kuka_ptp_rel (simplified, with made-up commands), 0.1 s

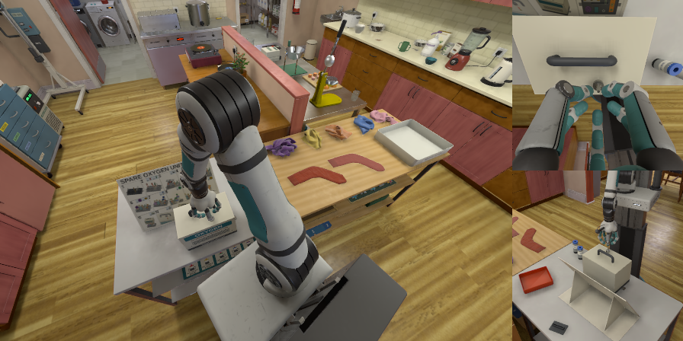R joints -9 23 131 0 26 168, 443 59 256, 0 0 -100, -93 -36 1, 33, tips 0 -25 147, 23 -8 147, 15 20 147, -15 20 147, -23 -8 146. Torso joints 896. Base. Camera 2 140 1018, 50 -40 -77, -62 -79 0

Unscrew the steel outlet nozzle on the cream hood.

PTP_REL {A1 0.07, A2 0.92, A3 -0.09, A4 -0.01, A5 -0.82, A6 -0.05}
GRIP(33.6)
